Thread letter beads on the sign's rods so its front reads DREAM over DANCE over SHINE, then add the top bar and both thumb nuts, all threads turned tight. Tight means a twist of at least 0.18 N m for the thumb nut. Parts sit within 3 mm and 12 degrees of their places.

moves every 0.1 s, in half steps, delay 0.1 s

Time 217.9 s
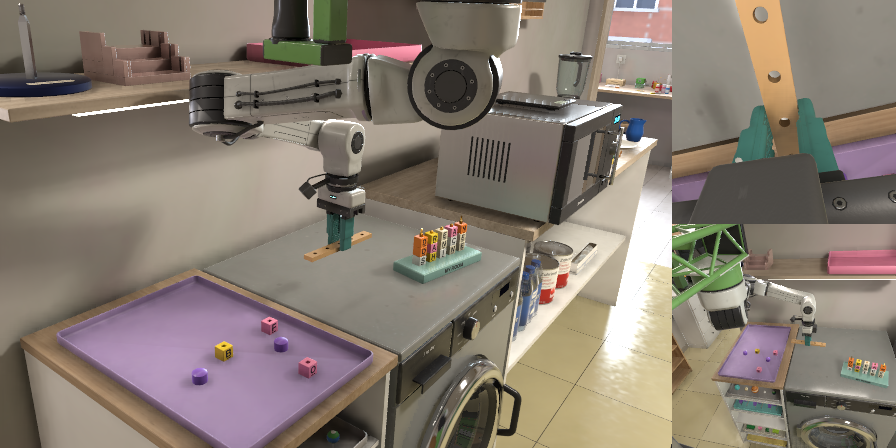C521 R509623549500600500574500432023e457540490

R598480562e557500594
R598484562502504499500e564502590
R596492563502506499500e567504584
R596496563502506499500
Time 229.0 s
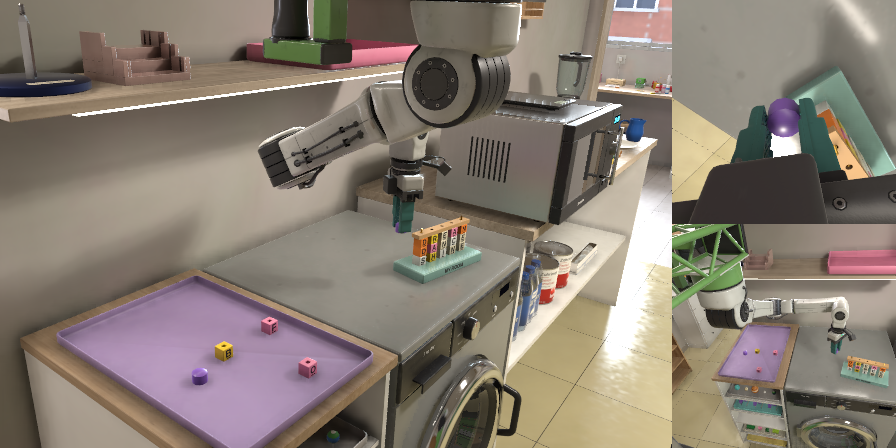C521 R544620570500600499466501594025e485566512

R551494561501478502500e557488552
R533496543503486501500e538490533
R516498523502492499500
hold
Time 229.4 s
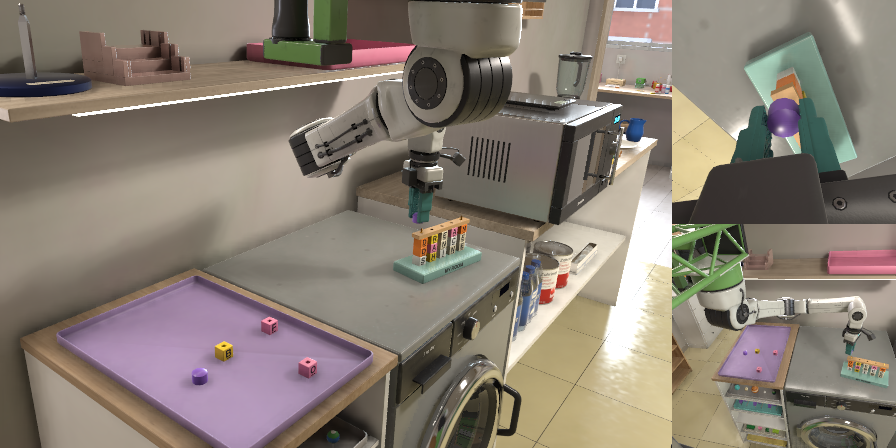C521 R552619579500600499455500589025e494564520

hold
hold
hold
R505506504503500501500
R511512507
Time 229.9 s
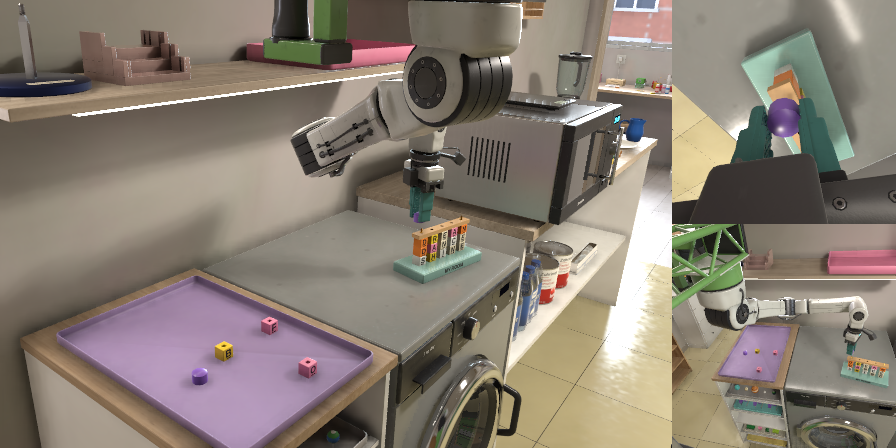C521 R552619580500600500455500589025e494564520

R511516507
R508516505
R504518502
R503518501
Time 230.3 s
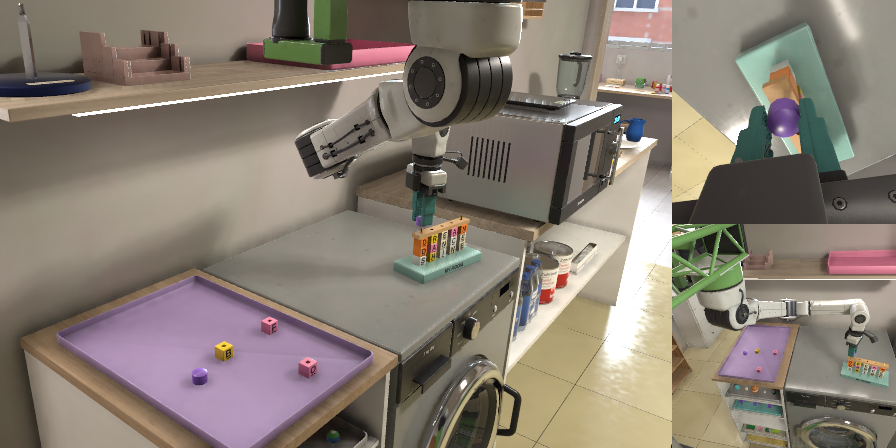C521 R554623581500600501454499589025e497565521

R500516500
R499514498
R499510498
hold
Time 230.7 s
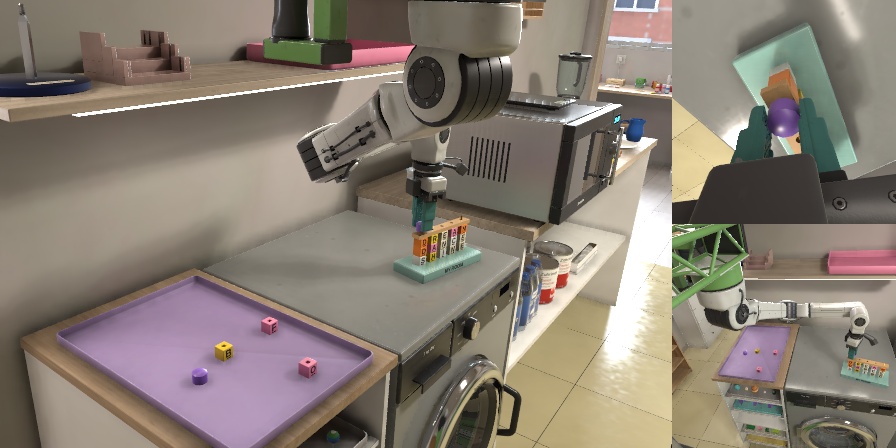C521 R554626581500600501455499589025e497567520

hold
R500502500500544500500e494486506
R500502500500588500500
R500502500501608502500
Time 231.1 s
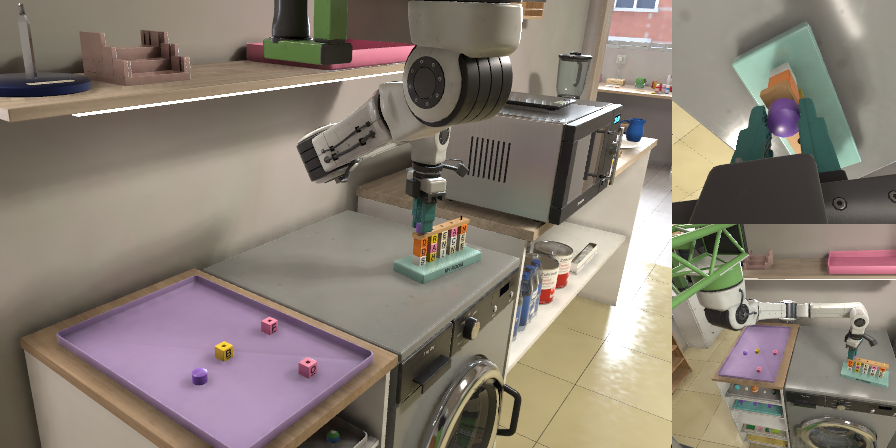C521 R554626581500600501474499597025e496565521

R498502501501610502500e493476509
R498502501501610502500
R498502501501610502500
R498502501501610502500e493476509
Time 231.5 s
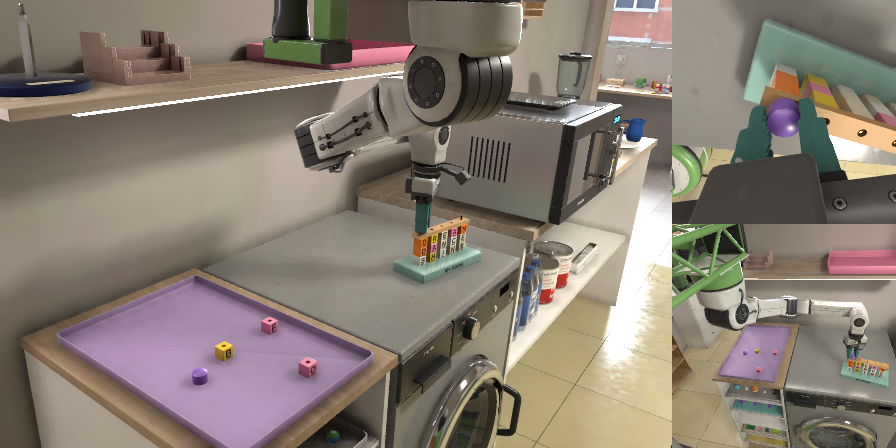C521 R554626581500600501550499587025e495560523

R498502501501610502500
R498502501501610502500
R498502501501610502500e499478510
R498502501501610502500
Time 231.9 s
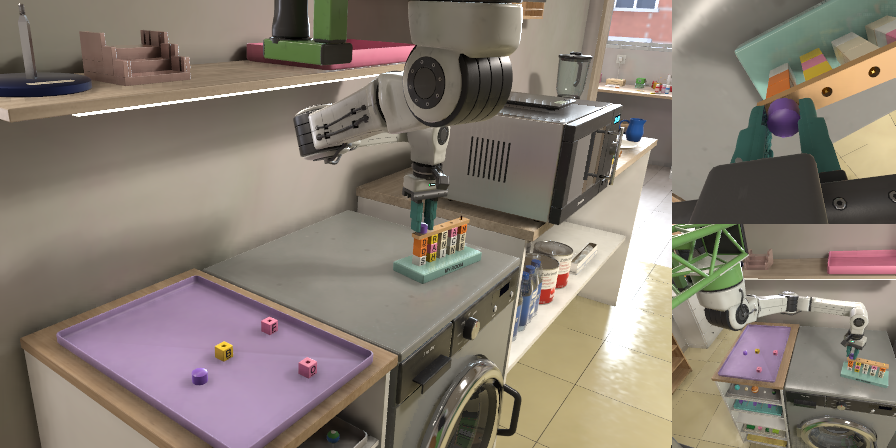C521 R554626581501600500597499525025e494556524

R498502501501610502500
R500502500501610502500e500482507
R501502502502612503500
R501502502501612502500
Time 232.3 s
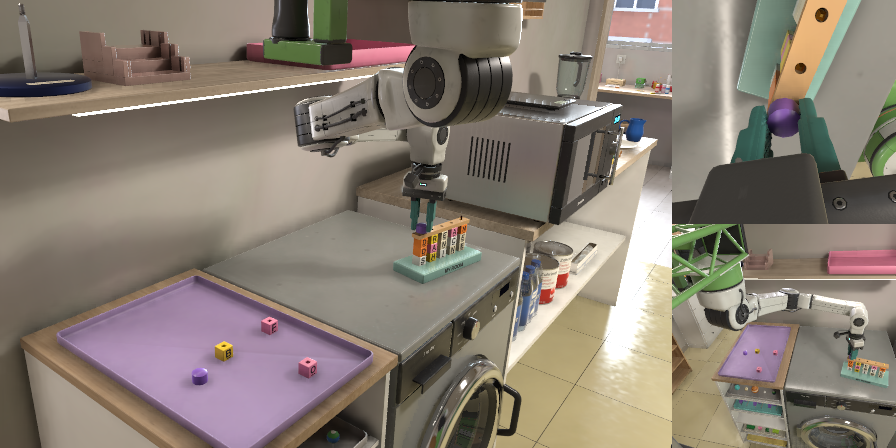C521 R554626581501600500586500448025e494552526

R501502502501610502500e501484506
R500502500501610502500
R500502500501610502500e501484506
R500502500501610502500
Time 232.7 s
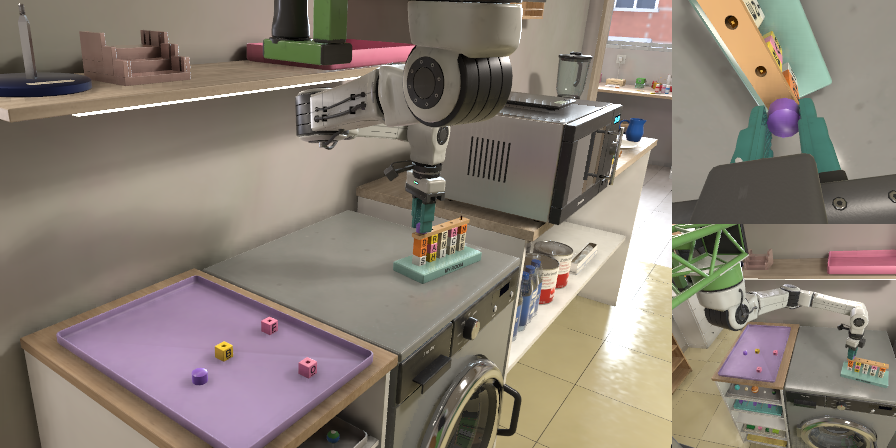C521 R554626581500600500522500403025e494549527

R500502500501610502500e500486504
R500502500501610502500
R500502500501608502500e500486504
R502502499500608500500
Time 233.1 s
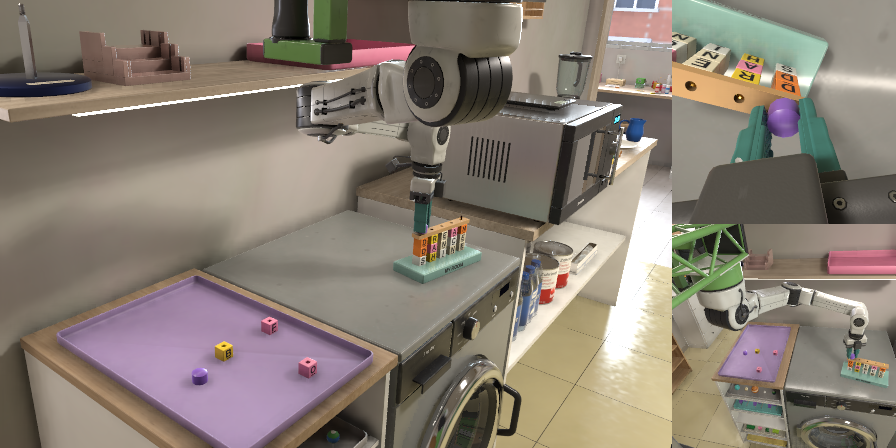C521 R554626581500600500446500416025e494547528

R502502499500610500500e499488503
R502502499500610500500
R500502500500610500500
R500502500501610502500e502490503
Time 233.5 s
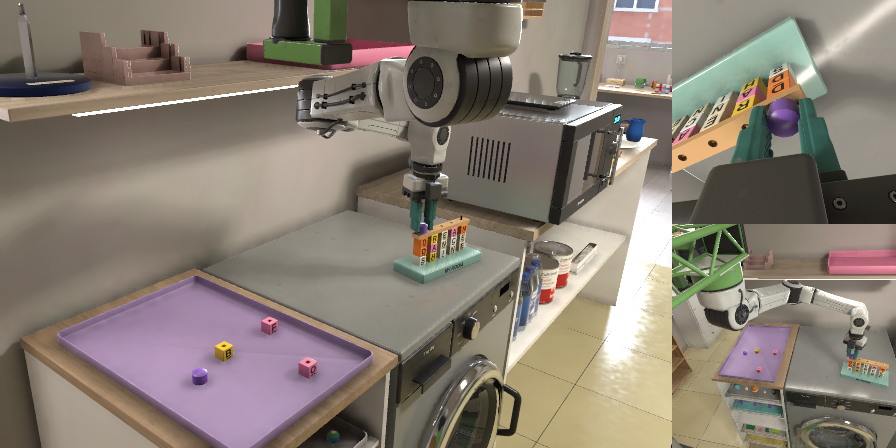C521 R554626581500600501402500479025e494545528

R499502498501602502500
R499502498500564500500
R499502498500524500500
hold
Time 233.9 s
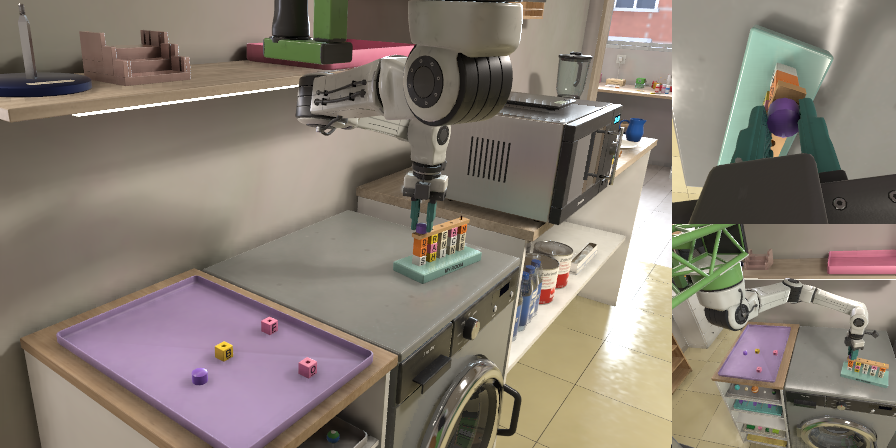C521 R554626581500600501407500537025e494544529

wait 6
R499502498500500500510
R499502498500500500508
hold
hold
hold
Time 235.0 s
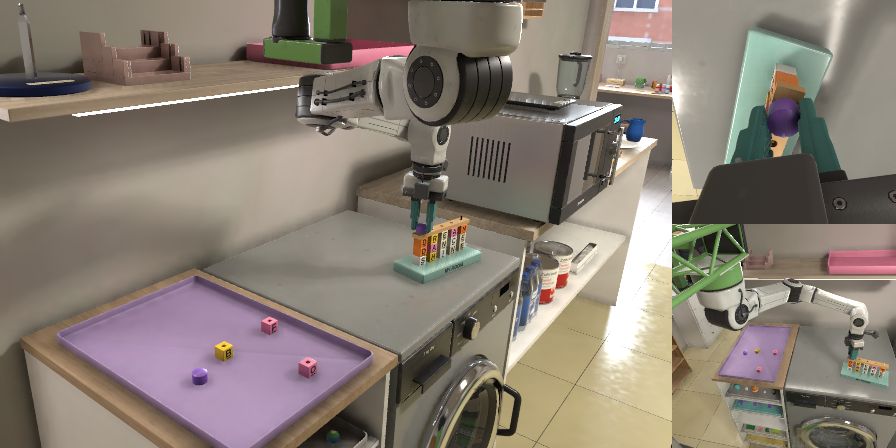C521 R554626581500600501407500538027e494544529

R500500500
R501498502500492500500
R501498502500454500500e501498502
R500500500500414500500
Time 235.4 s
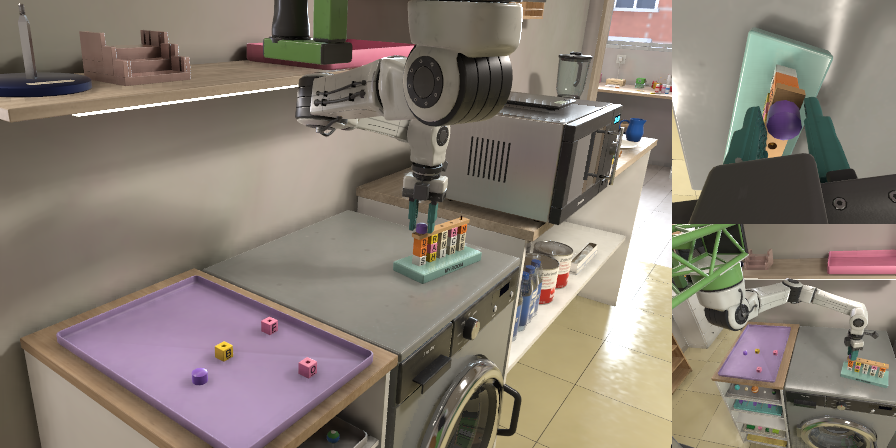C521 R554627581500600501405500532033e494544529

R500500500500394500500
R500498500500390500500e502506499
R499498498500390500500
R502500499500390500500
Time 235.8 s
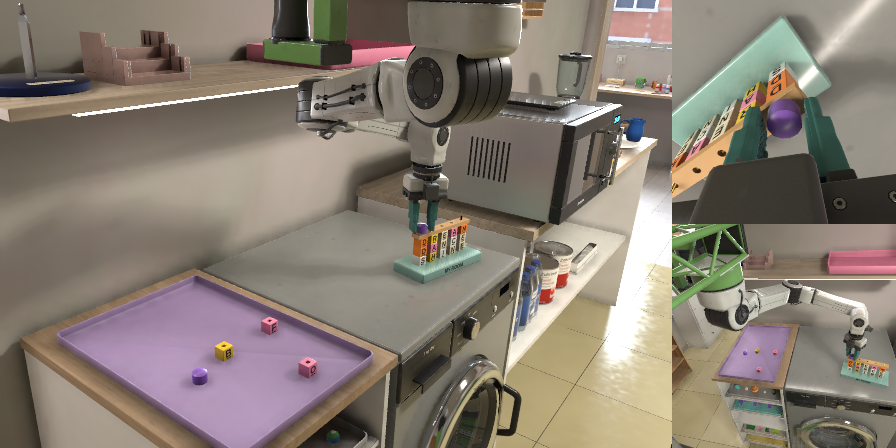C521 R554626581500600501409500458033e494545528

R502500499500390500500e501510497
R500500500500390500500
R500498500502388499500e498508497
R500500500502388499500
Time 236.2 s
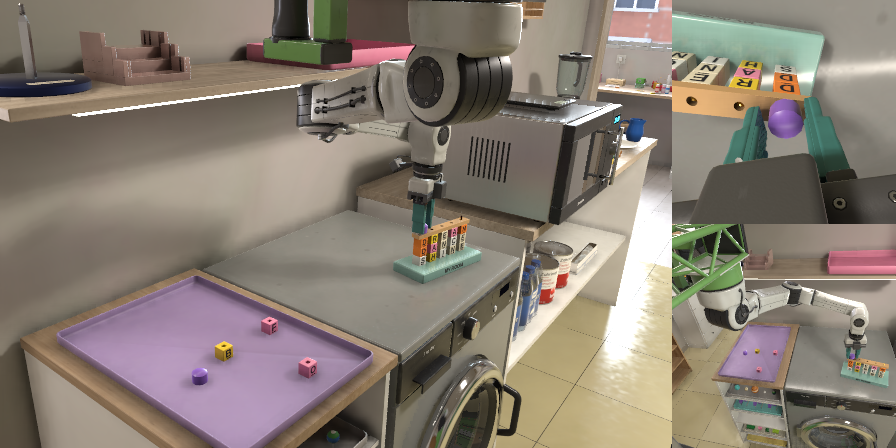C521 R554627581500600501467500406033e494548527

R500498500500390500500e501510497
R501500497499390498500
R500498500500390500500e500512496
R500500500500390500500
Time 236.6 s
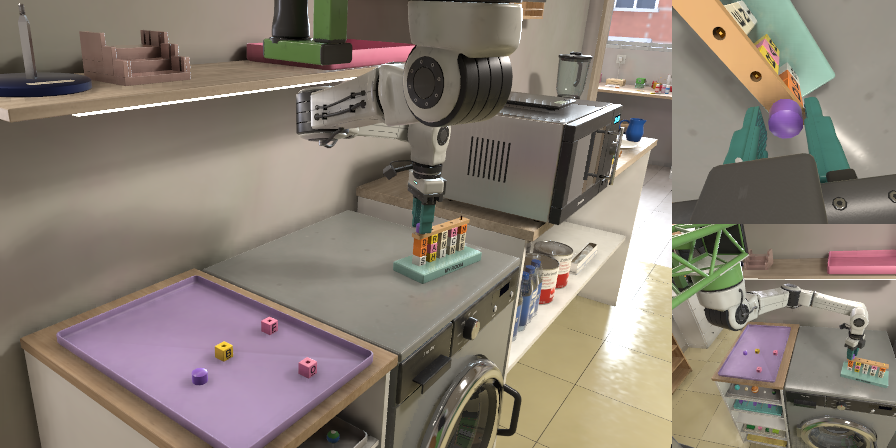C521 R554626581500600501546501411033e494551526

R503498501500390500500e502512496
R500500500500390500500
R500500500500390500500e501514495
R499500498502388499500
